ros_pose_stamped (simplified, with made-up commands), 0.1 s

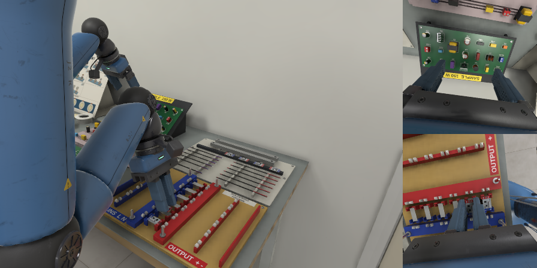R 290 -185 848, 1 -34 -94, -100 -4 0, 16. L 552 240 985, 50 3 -87, -1 100 3, 94. Base. Camera -61 -505 1223, 76 51 -40, 58 -82 5
right_pose: {position: {x: 0.2900, y: -0.1849, z: 0.8484}, orientation: {x: 0.711, y: -0.682, z: 0.123, w: 0.120}}
right_gripper: {position: 0.0162}
left_pose: {position: {x: 0.5517, y: 0.2396, z: 0.9849}, orientation: {x: -0.001, y: 0.966, z: 0.014, w: 0.258}}
left_gripper: {position: 0.0940}
base: {forward: 0.0000, left: 0.0000, turn_left: 0.000}

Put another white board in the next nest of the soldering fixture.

right_pose: {position: {x: 0.2888, y: -0.1850, z: 0.8483}, orientation: {x: 0.710, y: -0.683, z: 0.123, w: 0.118}}
right_gripper: {position: 0.0132}
left_pose: {position: {x: 0.5508, y: 0.2394, z: 0.9857}, orientation: {x: -0.001, y: 0.966, z: 0.014, w: 0.259}}
base: {forward: -0.0002, left: 0.0000, turn_left: 0.000}
